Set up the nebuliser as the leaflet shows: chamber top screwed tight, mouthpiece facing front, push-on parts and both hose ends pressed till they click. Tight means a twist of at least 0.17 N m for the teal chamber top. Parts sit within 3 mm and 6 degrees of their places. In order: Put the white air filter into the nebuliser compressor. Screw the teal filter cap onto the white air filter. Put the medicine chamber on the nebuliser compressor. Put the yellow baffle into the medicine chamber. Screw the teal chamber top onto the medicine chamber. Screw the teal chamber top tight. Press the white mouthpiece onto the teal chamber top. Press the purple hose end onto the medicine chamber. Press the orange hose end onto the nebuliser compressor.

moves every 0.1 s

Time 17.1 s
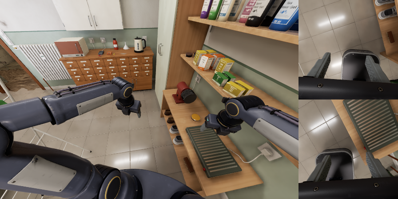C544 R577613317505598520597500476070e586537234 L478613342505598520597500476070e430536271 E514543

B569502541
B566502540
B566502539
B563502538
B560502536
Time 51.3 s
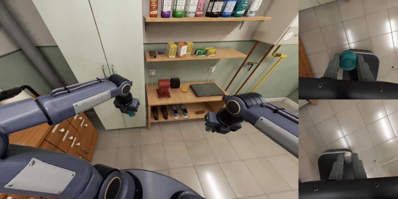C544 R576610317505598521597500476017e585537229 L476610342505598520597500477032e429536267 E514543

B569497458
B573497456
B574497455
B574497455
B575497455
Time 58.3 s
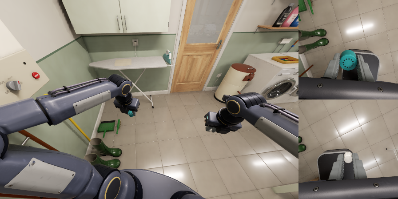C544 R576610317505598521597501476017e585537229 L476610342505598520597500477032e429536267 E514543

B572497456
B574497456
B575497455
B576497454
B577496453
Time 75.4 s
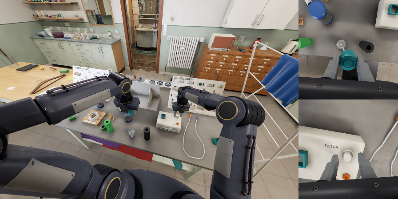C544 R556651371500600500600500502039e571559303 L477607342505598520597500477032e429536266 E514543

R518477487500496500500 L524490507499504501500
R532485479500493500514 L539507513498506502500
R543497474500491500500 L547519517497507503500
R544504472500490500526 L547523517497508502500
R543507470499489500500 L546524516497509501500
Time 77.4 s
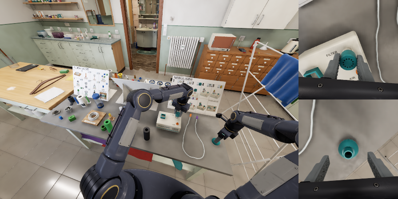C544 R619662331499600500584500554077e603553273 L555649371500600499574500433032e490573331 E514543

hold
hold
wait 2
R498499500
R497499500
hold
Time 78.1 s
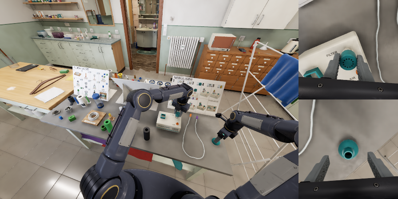C544 R619662332500600500584500554077e603553273 L555649371500600499574500433032e490573331 E514543

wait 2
L499501499
L498503499
L498504499
L499504500
L499504500
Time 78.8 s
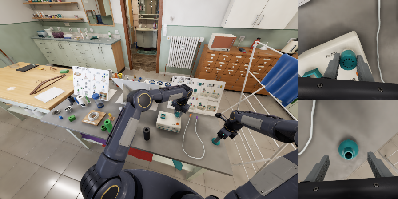C544 R619662332500600500584500554077e603553273 L555651371500600499574500433032e490573331 E514543

L499504499
L499505499
L499505499
L498504500
L498504500
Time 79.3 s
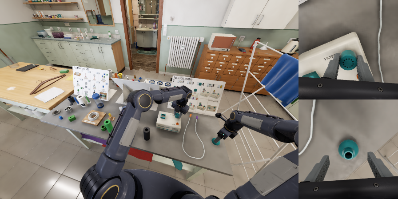C544 R619662332500600500584500554077e603553273 L555654371500600499574500433032e490574331 E514543

L499504499
L499504499
L499505499
L499507499
L499508499499501500500
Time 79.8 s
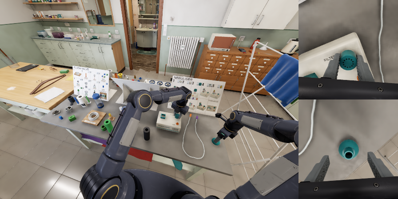C544 R619662332500600500584500554077e603553274 L555655371500600499574500433032e491575332 E514543

hold
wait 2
L499504499
L499501499
L499500499
L499499499
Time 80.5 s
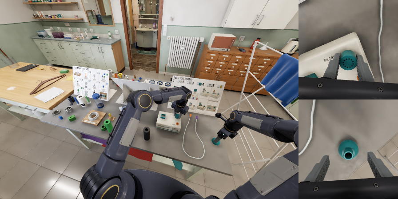C544 R619662332500600500584500554077e603553274 L555655371500600499574499432032e491575332 E514543

hold
hold
hold
L499498499
L499497499
hold
hold
hold
R499499499 L499499499500500500500
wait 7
L499499499500500500522
hold
hold
hold
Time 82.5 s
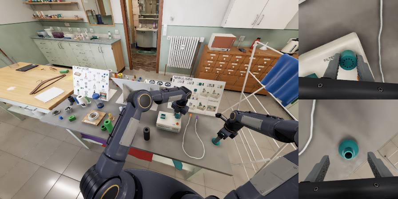C544 R619662331500600500584500554077e603553273 L555655371500600499574499432032e490575332 E514543

hold
hold
L498497500
L498484500
L495471498500499500500
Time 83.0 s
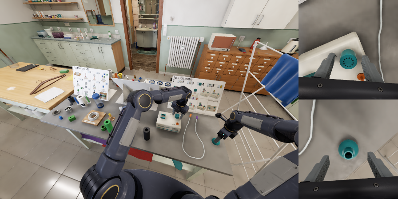C544 R619662331500600500584500554077e603553273 L555653371500600499574499432054e490574331 E514543

L483465494500498500500
L468470490500497500503
L454478486500497500500
L449487484500497500506
L447492484500496500500
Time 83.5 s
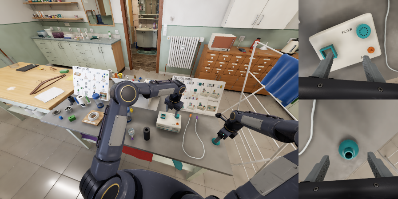C544 R619662332500600500584500554077e603553273 L538640366500600500577500436060e474559326 E514543

L447493484499495500503
L446494483499495500500
L445495483500495500504
L447496484500496501500
L448496484500496501500
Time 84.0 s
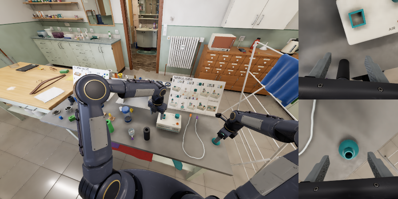C544 R619662332500600500584500554077e603553273 L511637358501600500582500442067e453547315 E514543

L447497484500495500500
L448498484500495500500
L446501484499495501500
L447505484499496501500
L451513485500496500500
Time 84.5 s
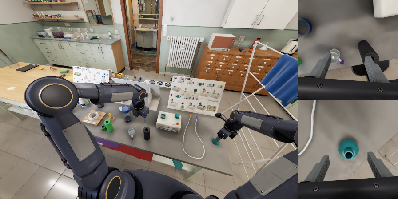C544 R619662332500600500584500554077e603553273 L484637350500600500586500449067e438541299 E514543

L456522486500496500500
L465534489500496500500
L476539492500497500500
L488535495500498501500e498509518
L495525497e499508517
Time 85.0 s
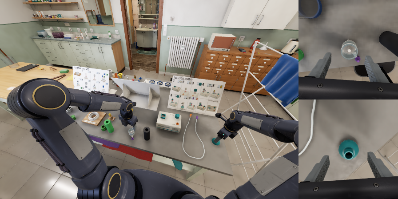C544 R619662332500600500584500554077e603553274 L468654345500600500589500455067e434542299 E514543

L499512499
hold
hold
L500501499
L501509498500501499500
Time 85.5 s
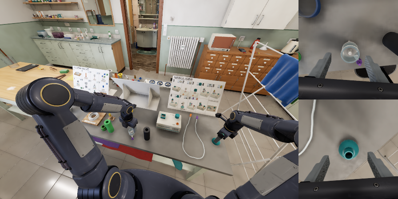C544 R619662332500600500584500554077e603553274 L468657345500600500589500455067e434543301 E514543

L503518497500502499500
L502522498
L501520499501501500500
L500512499
hold
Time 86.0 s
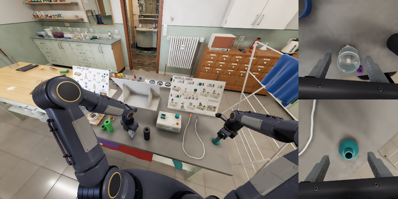C544 R619662332500600500584500554077e603553273 L469666344500600500588500453067e436546308 E514543

L500500499
L499500499500500500460
L499500499500500500460
L499499499500500500460
hold
hold
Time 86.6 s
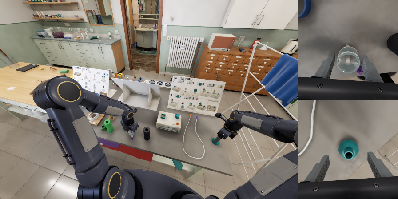C544 R619662332500600500584500554077e603553273 L469666344500600500588500453046e436546308 E514543

L500500500500500500460
L500500500500500500460
hold
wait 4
L500486499500499500500
L500471500500497500500
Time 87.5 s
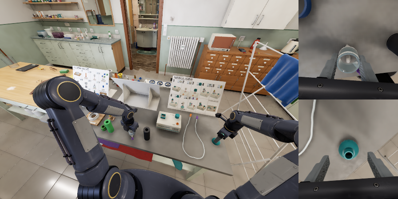C544 R619662332500600500584500554077e603553273 L469665344500600500588500453041e435546307 E514543

L503457501500494500500
L507451502500490500500
L515449506500488500500
L523454510500486500500
L533463515500485500500
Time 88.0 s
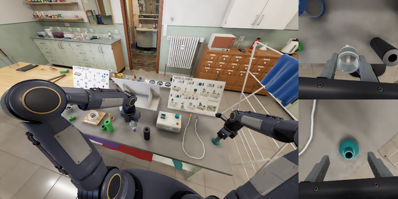C544 R619662332500600500584500554077e603553274 L475641347500600501595500470041e435540294 E514543

L542472519500484500500
L546486521499484500500
L550494522500483499500
L549499522501483499500
L550500522501484500500
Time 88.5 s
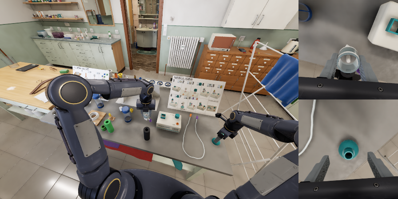C544 R619662332500600500584500554077e603553273 L499633358500600500600500500041e447543308 E514543

L549503522500485500500
L550505523500485499500
L547508522501487499500
L543512519501489500500
L529516513501493500500
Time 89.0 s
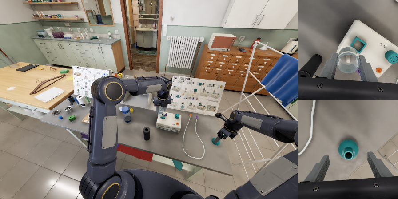C544 R619662332500600500584500554077e603553273 L522636369500600500597500522041e468553321 E514543

L515518507e513515513
L503511502501499499500
L500505500
hold
L499499499
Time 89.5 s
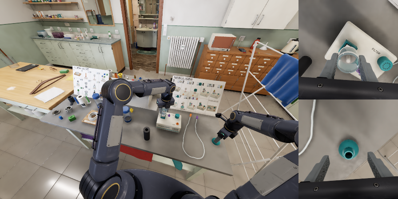C544 R619662331500600500584500554077e603553273 L528642372500600500596500527041e471556324 E514543

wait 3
L498499499
hold
hold
L499499500
hold
hold
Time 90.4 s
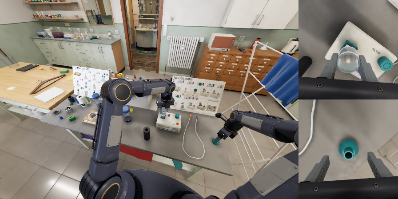C544 R619662332500600500584500554077e603553273 L528642372500600500596500527041e471556324 E514543

L499501499
L499502499
L499503499
hold
hold
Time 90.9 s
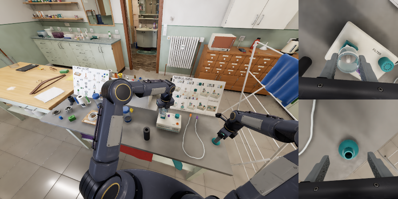C544 R619662332500600500584500554077e603553273 L528643372500600500596500527041e471557324 E514543

L499501499
L499503499
L499504500
L499505500
L499506500
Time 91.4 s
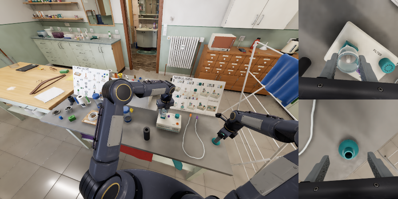C544 R619662332500600500584500554077e603553273 L528645372500600500596500527041e472557325 E514543

L499506499
L499505499
L499505499
L499504500
hold
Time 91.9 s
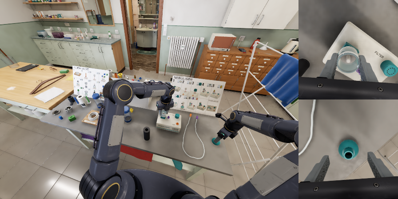C544 R619662332500600500584500554077e603553273 L528648372500600500596500527041e472558326 E514543

hold
L499500499
L499499499500500500522
hold
hold
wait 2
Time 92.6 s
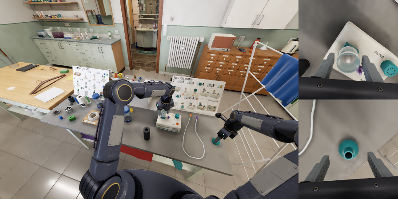C544 R619662332500600500584500554077e603553273 L528648372500600500596500527061e472558326 E514543

hold
L499497500
L499486500
L496474500
L484469505500504500500
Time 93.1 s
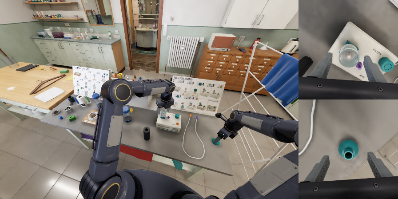C544 R619662331500600500584500554077e603553273 L527641372500600500596500527063e471556324 E514543

L470471512500507500493
L458485517500509500500
L452498519500511500485
L451508520500512500500
L451512520500512500492
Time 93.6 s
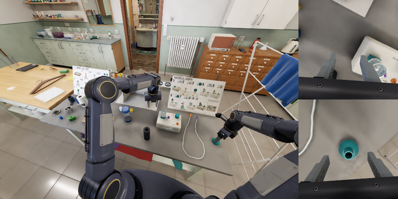C544 R619662332500600500584500554077e603553273 L505637381500600500600500508041e458554323 E514543

L452515519500512500500
L451518519500513500500
L453518519500513500500
L453518519500513500500e477514510
L452519519500512500500e477516510
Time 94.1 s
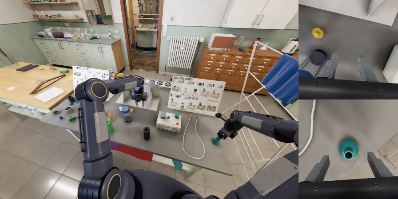C544 R619662332500600500584500554077e603553273 L480647392500600500599499485040e446559327 E514543

L452520519500512500500e479517510
L456521517501510500500e482517510
L462523515501509500500
L475524510500506501500
L486522505500504501500
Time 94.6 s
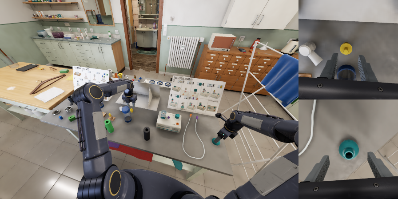C544 R619662331500600500584500554077e603553273 L462659399500600499595500470040e438567331 E514543

L495512501
hold
L500499499
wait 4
L501500499
hold
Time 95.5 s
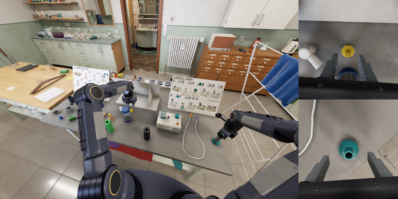C544 R619662331500600500584500554077e603553273 L461661399500600500595500469040e437569332 E514543

hold
hold
L498505500
L498511501
L498514501
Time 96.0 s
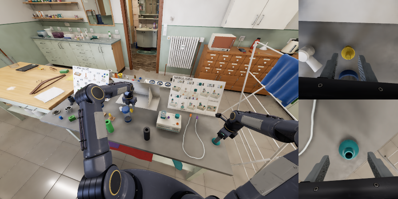C544 R619662331500600500584500554077e603553273 L461664400500600500595500469040e437570333 E514543

L499512500
L499507499
hold
hold
L500499499501499499460
hold
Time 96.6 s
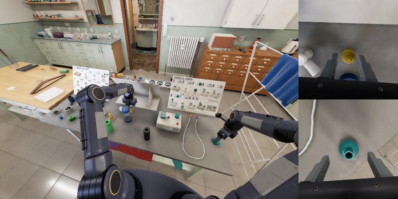C544 R619662331500600500584500554077e603553273 L461667400500600500595500470040e437572334 E514543

L500499499500500500500
hold
hold
hold
hold
hold
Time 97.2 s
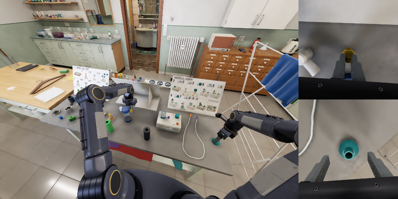C544 R619662331500600500584500554077e603553273 L461667400500600500595500470011e437572334 E514543

L501487499
L505475497500502500500
L518468492500504500500
L531470486500507500500
L541474482500509500500
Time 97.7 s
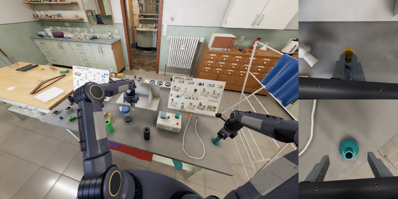C544 R619662331500600500584500554077e603553273 L468656397500600500593500464011e440566331 E514543

L544477480500510500500
L546479479500511500500
L544480480500511500500
L545480480500512500500e515495498
L545480480499512500500
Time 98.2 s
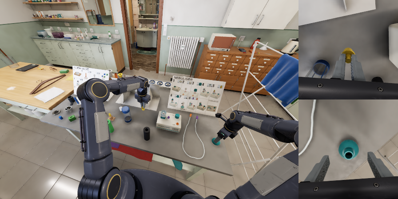C544 R619662331500600500584500554077e603553273 L491645387500600501584500447011e448559327 E514543

L544480480499511500500
L545479480500511499500
L545480479500511499500
L545480479500510500500
L545481480500509500500
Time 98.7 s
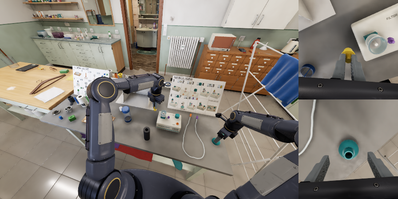C544 R619662332500600500584500554077e603553273 L512636378500600500574500432011e458557326 E514543

L541485482500508500500
L528497487500505499500
L516508492
L505508497
L501504499500500500500
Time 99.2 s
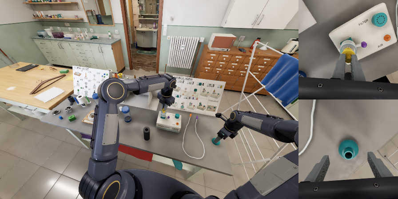C544 R619662332500600500584500554077e603553273 L528634372501600500567499426011e466558326 E514543

L499500499
hold
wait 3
L498499500
hold
hold
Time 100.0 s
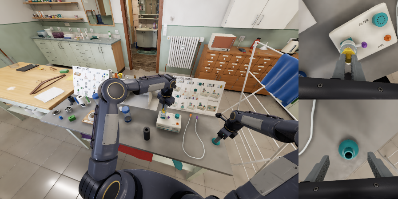C544 R619662332500600500584500554077e603553273 L528634372500600500567500426011e466558326 E514543

hold
L499500499
L499502498
L499503498
L499504498
L499505498
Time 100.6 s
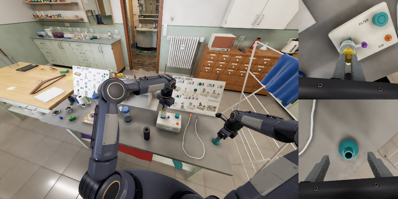C544 R619662332500600500584500554077e603553273 L528635372500600500567500426011e466558327 E514543

L499505499
L499504500
L499505499
L499504499
L499504499
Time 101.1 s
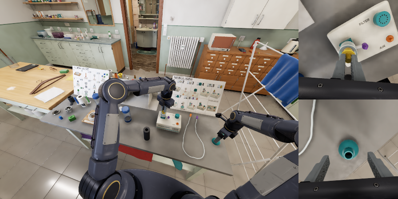C544 R619662332500600500584500554077e603553273 L528638371500600500567500426011e466559327 E514543

L499504499
L499505499
L499504500
L499505500
L499504499
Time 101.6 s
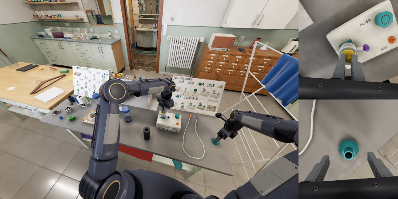C544 R619662332500600500584500554077e603553273 L528641372500600500567500426011e466559328 E514543

hold
L499501499
hold
hold
R500507499 L499500499
R500516499499501500500 L499499499
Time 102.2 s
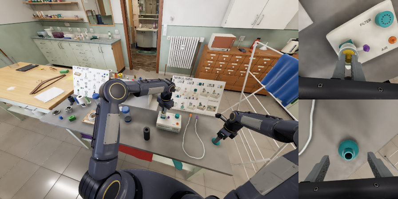C544 R619664331500600500584500554077e603553274 L528641372501600500567500426011e466559328 E514543

R500521498
R500520499500500500500
R500518499
R500517499
R499510499
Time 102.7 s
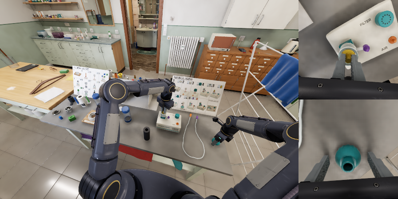C544 R620674331500600499585501553077e606558279 L528641371500600500567500426011e466559328 E514543

R499503499
hold
R499498500500500500460 L499499499500500500522
R499499500500500500460
R499499500500500500460
hold
